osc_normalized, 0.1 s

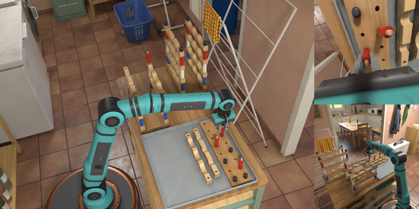R 792 171 912, 0 0 -100, -95 -32 0, 21. Base. Camera 610 -987 2300, -9 70 -71, 100 4 -8

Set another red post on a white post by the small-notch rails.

[0.001, -0.002, 0.029, 0.000, 0.000, 0.000, 1.00, 0.000, 0.000, 0.000]
